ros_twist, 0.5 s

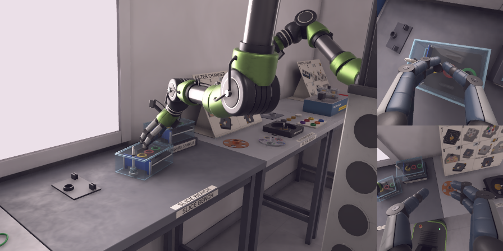R 500 -159 332, 67 12 -74, 17 -99 0, 43, tips 0 -31 146, 12 29 147, -12 29 147. L 550 251 90, 28 56 -78, 60 -74 -31, 8, tips 0 13 145, 12 -8 144, -12 -17 148. Camera -434 728 478, 80 -53 -28, -54 -84 4

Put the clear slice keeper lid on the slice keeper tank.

right_twist: {linear: {x: 0.000, y: 0.000, z: 0.000}, angular: {x: 0.00, y: 0.00, z: 0.00}}
right_gripper: {position: 0.043}
right_thumb: {thumb_x: 0.000, thumb_y: 0.000, thumb_z: 0.000}
right_index: {index_x: 0.000, index_y: 0.000, index_z: 0.000}
right_middle: {middle_x: 0.000, middle_y: 0.000, middle_z: 0.000}
left_twist: {linear: {x: -0.001, y: 0.000, z: 0.000}, angular: {x: 0.00, y: -0.01, z: 0.00}}
left_gripper: {position: 0.015}
left_thumb: {thumb_x: 0.000, thumb_y: 0.023, thumb_z: 0.006}
left_index: {index_x: 0.000, index_y: -0.007, index_z: 0.000}
left_middle: {middle_x: 0.000, middle_y: -0.038, middle_z: 0.012}
